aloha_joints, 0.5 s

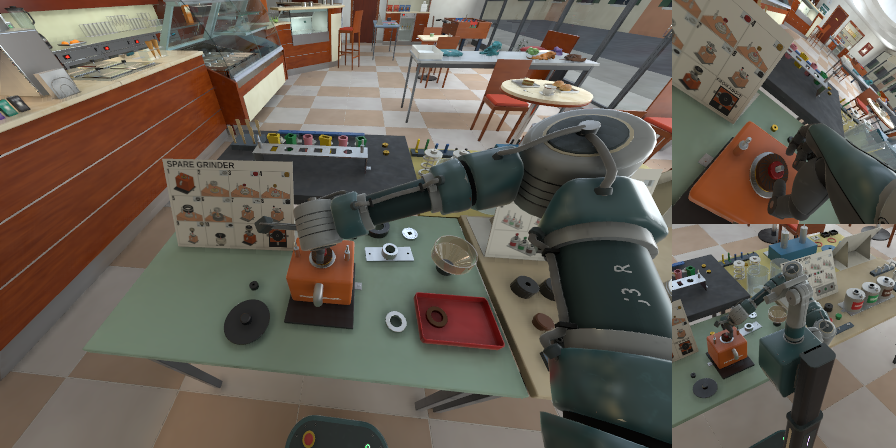R joints 106 15 -112 115 59 -75 107, 481 76 179, 0 0 -100, 100 2 0, 23, tips 17 21 107, 17 73 108, 6 44 74, -10 40 66, -21 39 59. Torso joints 693. Base. Head 6 46. Camera 134 6 635, 69 7 -72, 10 -99 0
[1.842, 0.263, -1.959, 2.003, 1.021, -1.309, 1.868, 0.24, 0.017, 0.021, 0.107, 0.017, 0.073, 0.108, 0.006, 0.044, 0.074, -0.010, 0.040, 0.066, -0.021, 0.039, 0.059, 0.693, 0.000, 0.000, 0.000, 0.100, 0.801]

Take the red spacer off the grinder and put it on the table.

[1.817, 0.259, -1.975, 1.999, 0.988, -1.305, 1.884, 0.23, 0.016, 0.021, 0.106, 0.017, 0.073, 0.107, 0.007, 0.043, 0.074, -0.010, 0.040, 0.065, -0.021, 0.039, 0.059, 0.693, 0.000, 0.000, 0.000, 0.100, 0.801]
